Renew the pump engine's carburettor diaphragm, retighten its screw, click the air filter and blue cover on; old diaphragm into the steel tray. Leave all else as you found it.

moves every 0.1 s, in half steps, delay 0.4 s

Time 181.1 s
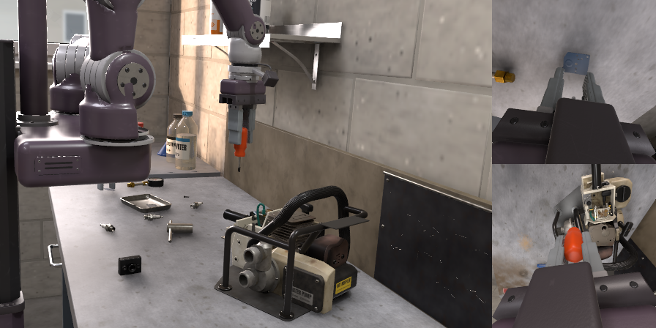C512 R504551542500600500567500575025e466447509 L392624704500600500422500438031e398516657

L502482496
L508472494
L518460490
L530454486
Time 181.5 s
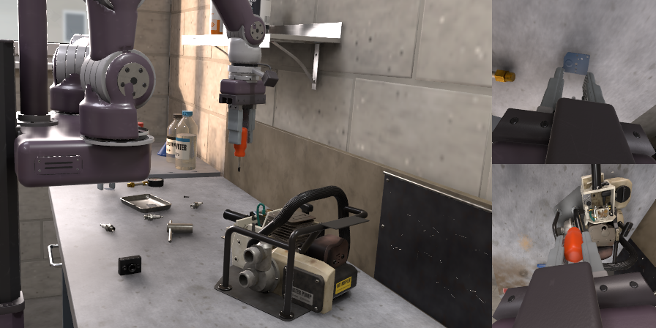C512 R504551542500600500567500575025e466447509 L392624704500600500422500438031e398515657

L546454480
L560458472
L570466467
L578478461498498500500
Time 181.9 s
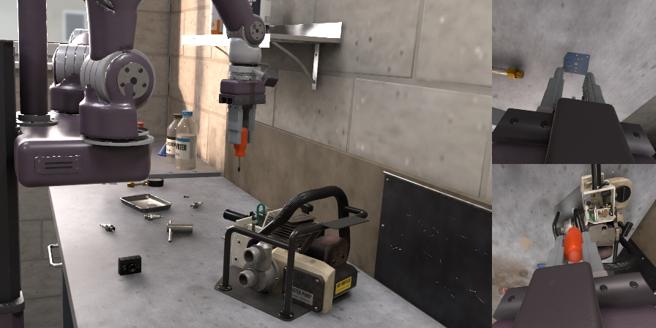C512 R504551542500600500567500575025e466447509 L396616703500600500422500438031e400507656

L582488455
L582494451
L582496449500500498500
L580496445
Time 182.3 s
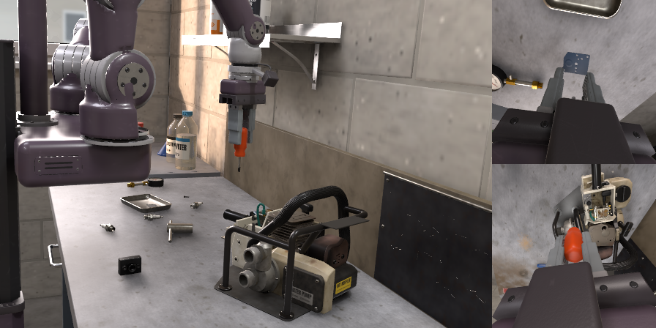C512 R504551542500600500567500575025e466447509 L411609696500600500422500437031e410496654

L576490441
L576486439
L574482437498498500500
L570478437
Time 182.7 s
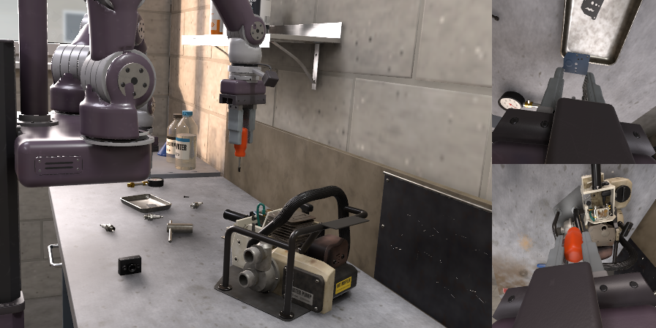C512 R505551542500600500567500575025e466447509 L429609686500600501423500437031e422491650

L569476435
L567474433
L567474435
L567474435500498498500
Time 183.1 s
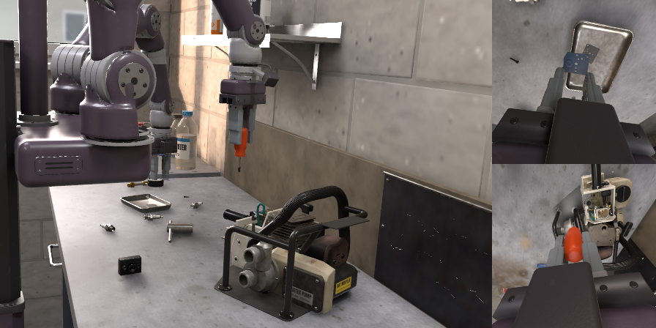C512 R505551542500600500567500575025e466447509 L445605673500600500423500436031e433485643

L569472435
L568472437
L568472437498500500500
L568472439
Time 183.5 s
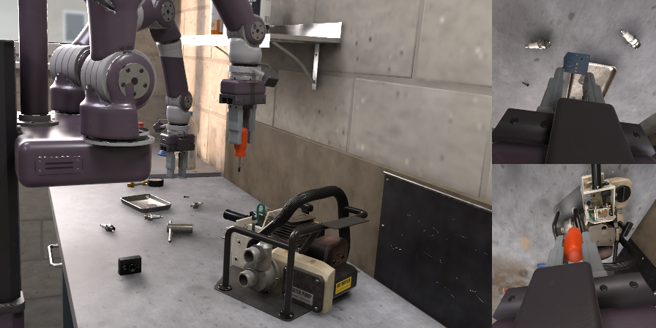C512 R504551542500600500567500575025e466447509 L460600659500600501424500436031e443479633

L565472434498498500500
L561472430
L555472424
L549472420
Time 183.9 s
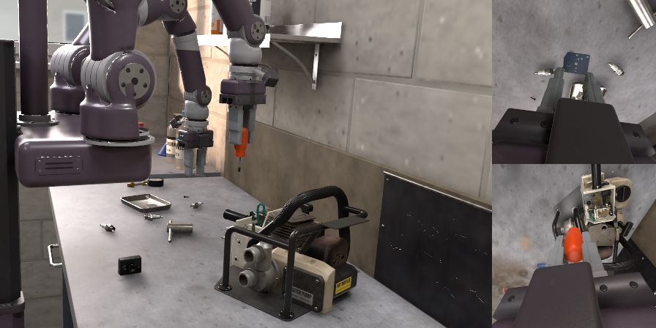C512 R505551542500600500567500575025e466447509 L475594645500600501424500435031e452474622

L541472418
L531474418
L521478428500498498500
L514482442
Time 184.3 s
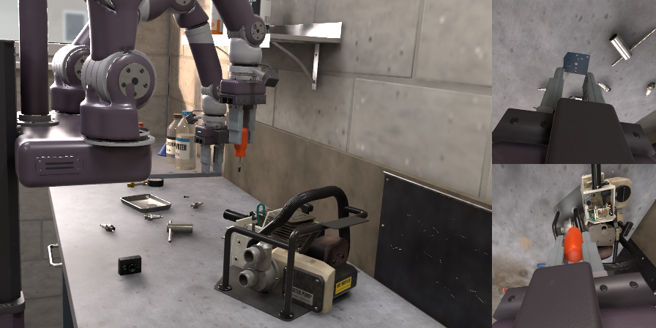C512 R505551542500600500567500575025e466447509 L487588630500600500424500434031e458470610

L508488460498500500500
L504492476
L500496488
hold
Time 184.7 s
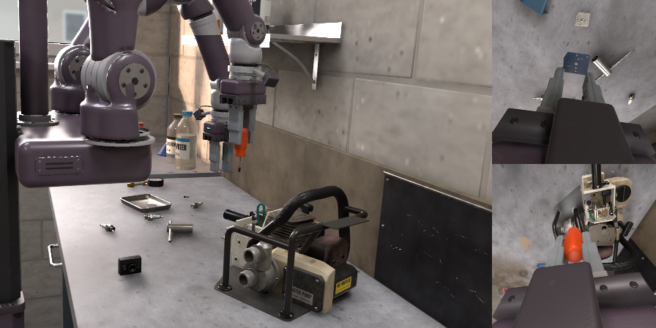C512 R505551541500600500567500575025e466447509 L492583614500600501425501434031e459466600

L498498498
hold
B500499500
B500491500
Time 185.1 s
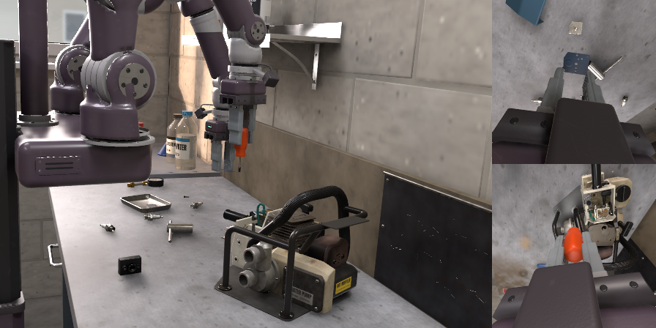C512 R505551541500600500567500575025e466447509 L493583611500600500425500434031e459465598

B499476500
B498461500
B497453499
B497450499
B498455499
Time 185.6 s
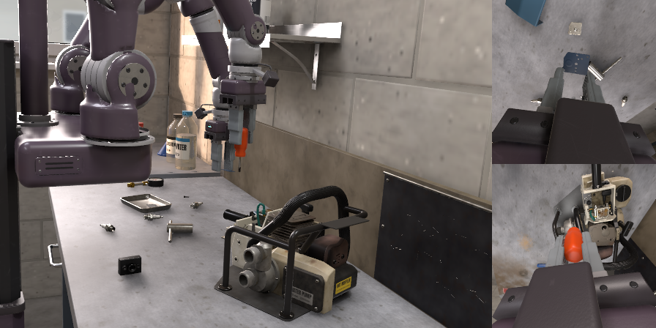C512 R505551540500600500567500575025e468447504 L494583610500600499425500434031e461465594

B499466500
B499483500
L492502516
hold
